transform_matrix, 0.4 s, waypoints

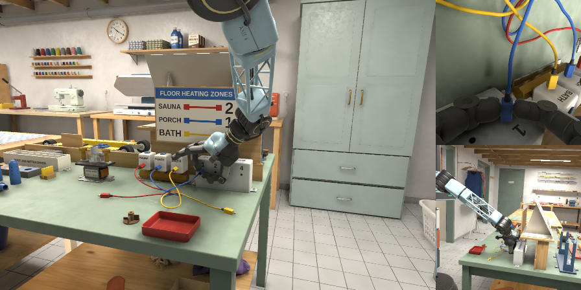R 890 102 63, 0 69 -73, -22 71 67, 11, tips 0 -20 157, 30 95 175, 0 15 159, -30 97 176. Camera 189 -426 334, 82 54 -20, 55 -84 1
matrix: -0.976 -0.219 -0.004 0.890 -0.162 0.710 0.686 0.102 -0.147 0.670 -0.728 0.063; gripper: 0.011; thumb: 0.000 -0.020 0.157; index: 0.030 0.095 0.175; middle: 0.000 0.015 0.159; ring: -0.030 0.097 0.176

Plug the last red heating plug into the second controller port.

matrix: -0.975 -0.221 -0.004 0.888 -0.163 0.710 0.685 0.100 -0.149 0.669 -0.728 0.064; gripper: 0.020; thumb: 0.000 -0.023 0.157; index: 0.030 0.114 0.165; middle: 0.000 0.020 0.159; ring: -0.030 0.114 0.166
